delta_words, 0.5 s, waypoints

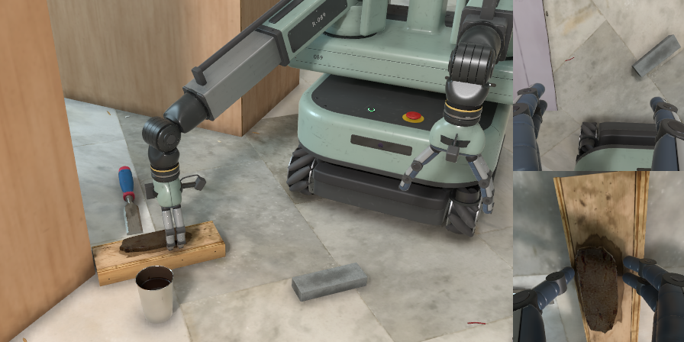R -187 778 1047, 1 100 -1, 32 -1 -95, 61, tips 0 -39 146, 12 39 147, -12 38 147. L 345 569 888, 0 100 0, -90 0 44, 126, tips 0 75 145, 12 -74 147, -12 -74 147. Camera 830, 0 51 86, 100 0 0

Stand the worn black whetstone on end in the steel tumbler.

R down 1 close 11t500506500i500494500m500494500 L right 0
